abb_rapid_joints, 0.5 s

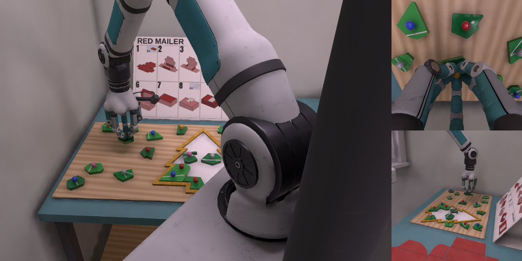R joints 19 43 94 0 43 -88, 605 -185 858, 0 0 -100, 34 94 0, 10, tips 0 -13 147, 12 -4 148, 8 11 147, -8 11 147, -12 -4 148. Torso joints 678. Base. Camera -73 354 1412, 51 -67 -55, -80 -61 0
MoveAbsJ [18.8,42.7,94.1,-0.2,42.9,-88.5], vmax, fine, tool0;
g_MoveTo 10.1;
Set_thumb [0.0,-12.5,146.6];
Set_index [11.8,-3.9,147.6];
Set_middle [7.6,10.7,147.2];
Set_ring [-8.0,10.7,147.1];
Set_little [-12.0,-4.1,147.5];
Set_torso [678.3];
Set_base [0.0,0.0,0.0];

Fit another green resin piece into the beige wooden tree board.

MoveAbsJ [22.3,34.5,107.1,0.0,38.3,-50.6], vmax, fine, tool0;
g_MoveTo 0.0;
Set_thumb [0.0,-8.7,144.5];
Set_index [4.4,-1.8,143.6];
Set_middle [3.2,5.1,143.2];
Set_ring [-4.2,5.2,143.9];
Set_little [-4.5,-1.9,143.4];
Set_base [0.0,-0.1,0.0];
